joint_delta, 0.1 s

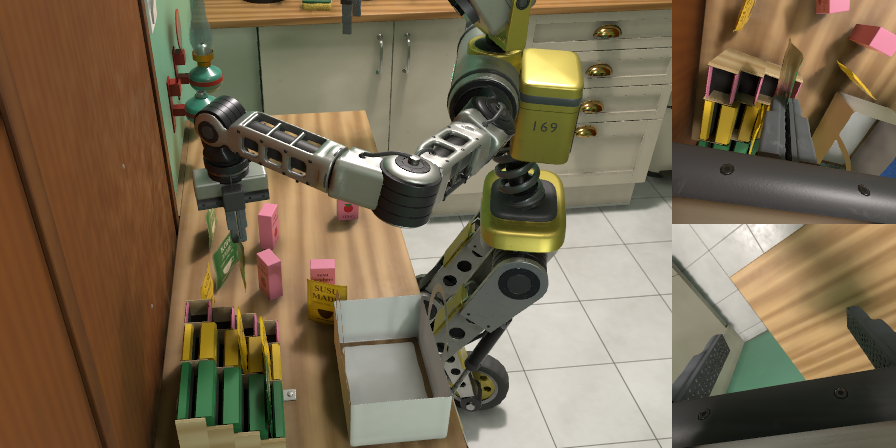R joints 146 66 -127 104 114 -101 33, 380 -349 308, 0 0 -100, 0 100 0, 110. L joints 121 73 -111 90 -79 100 -49, 416 436 236, -3 -4 -100, -91 -41 4, 2. Torso joints 398. Base. Camera 61 1336 949, 17 -79 -59, -98 -21 0

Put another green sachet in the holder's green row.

L504548513437463538369501 B500500500
